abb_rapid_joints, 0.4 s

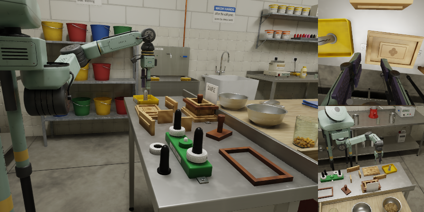R joints -80 107 74 87 -106 -106 -7, 663 294 1015, 0 1 -100, -8 -100 -1, 41. Torso joints 619. Base. Camera 278 -715 1193, 40 88 -26, 91 -40 4
MoveAbsJ [-79.8,106.7,73.8,87.2,-105.9,-106.2,-7.4], vmax, fine, tool0;
g_MoveTo 41.2;
Set_torso [619.0];
Set_base [0.0,0.0,0.0];

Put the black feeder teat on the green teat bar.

MoveAbsJ [-80.9,108.2,69.6,103.1,-113.1,-104.6,-23.9], vmax, fine, tool0;
